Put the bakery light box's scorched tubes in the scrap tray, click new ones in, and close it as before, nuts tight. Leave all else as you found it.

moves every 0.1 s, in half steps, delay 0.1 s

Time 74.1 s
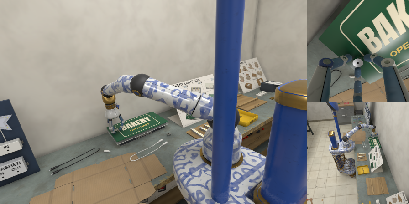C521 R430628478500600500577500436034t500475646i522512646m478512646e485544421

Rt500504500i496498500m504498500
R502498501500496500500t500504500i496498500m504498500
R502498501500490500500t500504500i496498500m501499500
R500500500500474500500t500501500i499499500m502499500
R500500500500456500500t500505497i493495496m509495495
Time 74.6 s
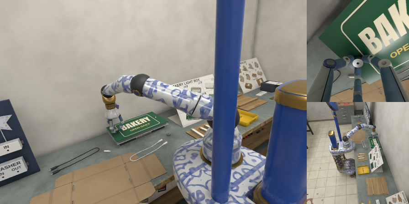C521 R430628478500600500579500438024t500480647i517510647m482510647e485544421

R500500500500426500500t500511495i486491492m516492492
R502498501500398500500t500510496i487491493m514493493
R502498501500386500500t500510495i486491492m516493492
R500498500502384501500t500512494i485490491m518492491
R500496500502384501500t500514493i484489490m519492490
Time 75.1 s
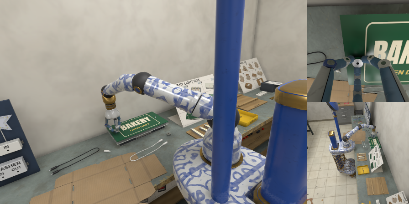C521 R430628477500600500599500511021t500482646i515509646m483508646e487543424

R502496501501384498500
R501498503501384498500
R501496503500384500500
R501496503500384500500
R501498503500384500500
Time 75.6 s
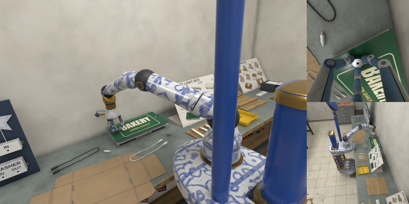C521 R430628477500600500534500594020t500482646i516509646m484509646e490541427

R501496503500384500500
R501496503500384500500
R501496503503386499500e507496508
R501496503503384499500
R499496502500384500500
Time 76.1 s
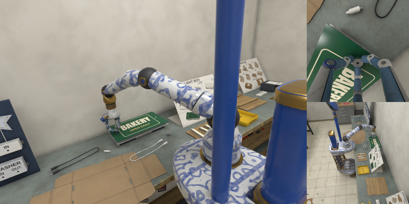C521 R430628477500600500432500573020t500481646i516508646m484508646e492540431

R501496503500384500500
R501496503501384498500
R501496503501384498500
R501496503500384500500i481491490m516491491
R501496503500386500500
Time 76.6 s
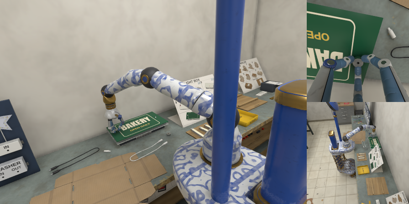C521 R430628477500600500404500471020t500482646i517508646m485509646e495541435

R501496503503384499500
R501496503503384499500
R501496503500384500500
R501496503500384500500t500512494i482488489m517490490
R501496503501384498500
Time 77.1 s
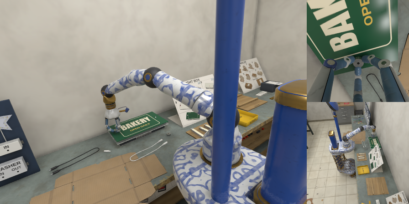C521 R430628477500600499483499402020t500483645i516510646m484510646e498542439

R501496503501384498500
R501496503500384500500
R501496503502392501500m519490489
R501496503502434501500
R501496503500478500500
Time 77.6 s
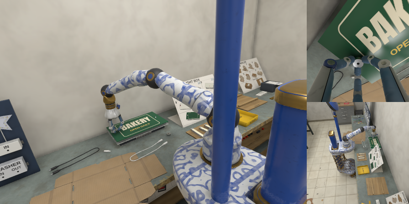C521 R429628477501600499573499432020t500483645i515510646m483509646e500544443

hold
hold
Rt500509496i487491493m515493493
R501496503502504501500t500503499i496497498m505498498
R501496503502514501500t500499500i501500500m499500500
R502498501500528500500t500499500i501500500m499500500
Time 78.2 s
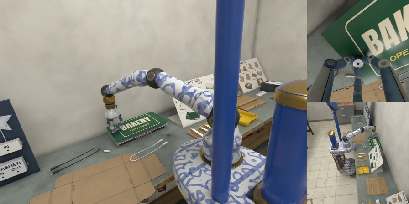C521 R429628477500600500585500447021t500483646i515511646m482510647e500544443

R502500501500560500500t500498500i502501500
R502500501500594500500t500498500i502501500m499500500
R500498500499608502500t500495500i504502500m497501499
R500500500499610502500t500495500i504502500m497502499
R501500498498610499500t500496500i504501500
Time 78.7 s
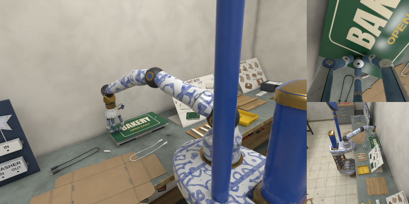C521 R429627478500600500535500406028t500479646i518512646m479512647e499542441

R501500498498610499500m499501500
R500500500499610502500t500499500
R500498500499610502500
R501498498500610500500
R500500500500610500500t500499501
